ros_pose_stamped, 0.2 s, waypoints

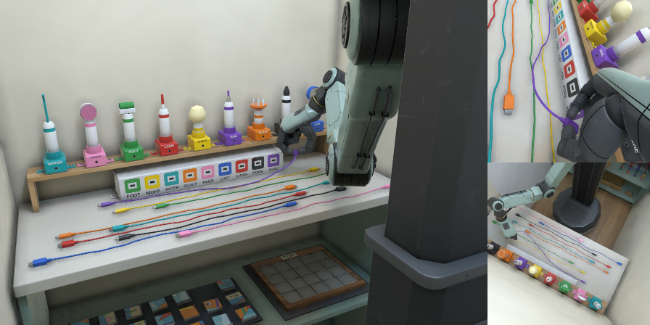R 669 -184 83, 14 -12 -98, 56 83 -2, 3, tips 21 39 129, 24 69 132, 8 54 76, -14 52 67. Base. Camera -456 454 533, 87 -36 -35, -38 -92 -2
pose: {position: {x: 0.6693, y: -0.1841, z: 0.0828}, orientation: {x: 0.290, y: 0.953, z: -0.036, w: 0.085}}
gripper: {position: 0.0034}
thumb: {thumb_x: 0.0210, thumb_y: 0.0391, thumb_z: 0.1288}
index: {index_x: 0.0241, index_y: 0.0693, index_z: 0.1318}
middle: {middle_x: 0.0081, middle_y: 0.0540, middle_z: 0.0760}
ring: {ring_x: -0.0136, ring_y: 0.0517, ring_z: 0.0667}
base: {forward: 0.0000, left: 0.0000, turn_left: 0.000}

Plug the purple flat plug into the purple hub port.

pose: {position: {x: 0.6681, y: -0.1714, z: 0.0807}, orientation: {x: 0.195, y: 0.976, z: -0.009, w: 0.093}}
gripper: {position: 0.0000}
thumb: {thumb_x: 0.0259, thumb_y: 0.0652, thumb_z: 0.1138}
index: {index_x: 0.0304, index_y: 0.0443, index_z: 0.1139}
middle: {middle_x: 0.0081, middle_y: 0.0540, middle_z: 0.0761}
ring: {ring_x: -0.0136, ring_y: 0.0524, ring_z: 0.0664}
